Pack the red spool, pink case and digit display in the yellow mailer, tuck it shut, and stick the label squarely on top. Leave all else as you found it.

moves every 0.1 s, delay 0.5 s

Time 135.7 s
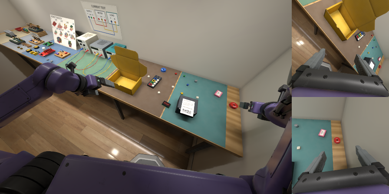C554 R636610316549569553586472458094e550515270 L444598334529581552590459515094e365577256

hold
R500496507502499500500
R499491519504498500500
R497483535507496501500
R495475549510495501500
R493469559513493502500
R491465562515493502500e508497496
R488462562515493502500e508496495
R485459560515493502500
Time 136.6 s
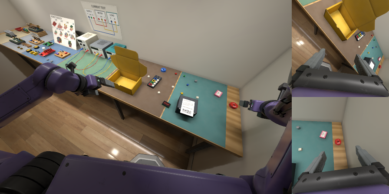C554 R636608319548568556587473458094e550515270 L444598334529581552590459515094e365577256

R483457558515492503500
R481455556515492503500
R479453553515492503500
R477452551515492504500
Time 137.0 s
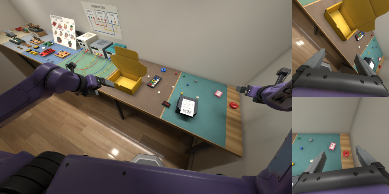C554 R634598338542560568590480461094e552514269 L444598334529581552590459515094e365577256

R475450548515492504500
R474448546515492504500
R473446543515492504500e507497496
R472444540515492505500
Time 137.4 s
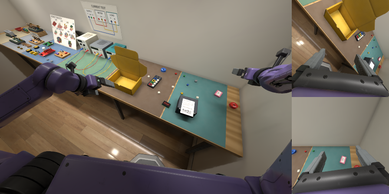C554 R628584357534549580594489467094e555512267 L444598334529581552590459515094e365577256

R474448534513492504500
R477455527511493504500
R484469518508495503500
R491483510
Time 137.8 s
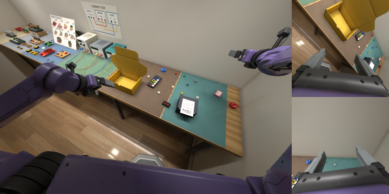C554 R620568373525536590597498474094e556512267 L444598334529581552590459515094e365577256

hold
hold
hold
hold
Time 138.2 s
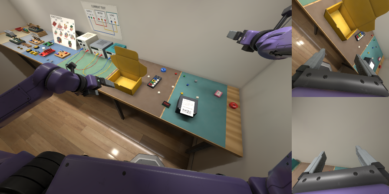C554 R611552384515524596598506483094e558511265 L444598334529581552590459515094e365577256

Re503499498
Re508498495
hold
Re507498496
hold
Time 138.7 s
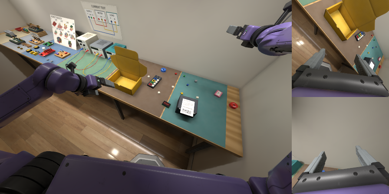C554 R610549386514521597598508484094e559511265 L444598334529581552590459515094e365577256

hold
hold
hold
B500500505
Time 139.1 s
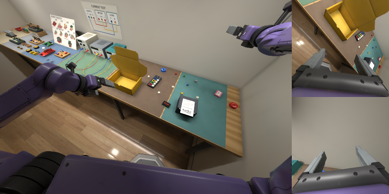C554 R610549386514521597598508484094e561511265 L444598334529581552590459515094e365577256

B500500514
B500500524
R498499500 B500500533
L498500500 B500500541
R498499501 B500500549
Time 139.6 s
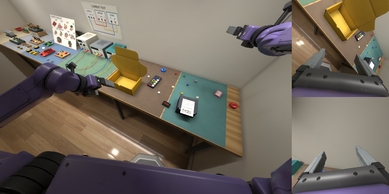C554 R610549386514521597598508484094e562511264 L444598334529581552590459515094e365577256

L499500499 B500500556
B500500563
R498500500 L499500499 B500500569
B500500574
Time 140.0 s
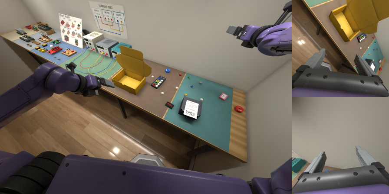C554 R610549386514521597598508484094e561511264 L444598334529581552590459515094e364577256

B500500578
B500500581
B500500583
R500500500 B500500584
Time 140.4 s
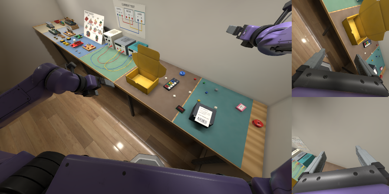C554 R610549386514521597598508484094e561511264 L444598334529581552590459515094e364577256

B500500584
B500500584
B500500582
B500500578
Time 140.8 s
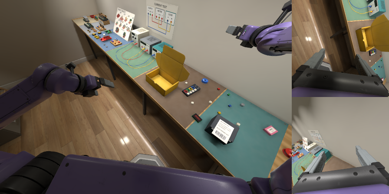C554 R609549386514521597598508484094e561511264 L444598334529581552590459515094e365578256

B500500573
B500500568
B500500563
R501499499 B500500556
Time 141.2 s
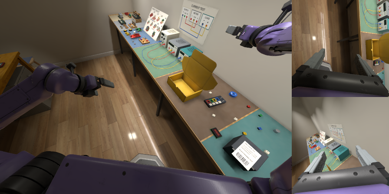C554 R609549386514521597598508484094e561511264 L444598334529581552590459515094e365578256

B500500548
B500500540
R502500499 B500500532
L502499500 B500500523
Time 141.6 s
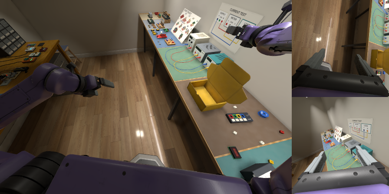C554 R609549386514521597598508484094e561511264 L444598334529581552590459515094e365578256

R502501499 B500500513
R502501499 L502500501 B501500505
B508500501
R502500499 B519500499
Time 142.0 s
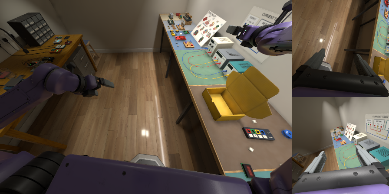C554 R609549386514521597598508484094e561511264 L444598334529581552590459515094e365578256

B531500499
B542500500
B552500500
R500502504 B559500500
